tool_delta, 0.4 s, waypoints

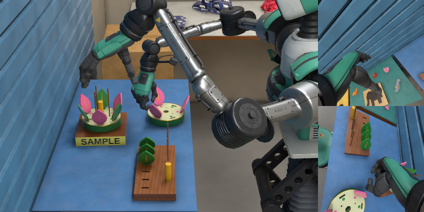R -43 891 1705, 18 94 29, -50 34 -79, 8, tips 17 31 106, 18 64 108, 6 43 74, -10 41 66, -21 40 59. L -127 525 1139, -1 100 0, 100 1 -3, 96, tips 15 12 123, 21 -106 124, 4 -106 125, -13 -107 122, -28 -104 102. Base. Camera 1831, -1 47 89, 100 1 0

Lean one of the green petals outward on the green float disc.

R572624447505485471499t500500501i500500500m500500500r500500499l500500501 L499500501 B500500500
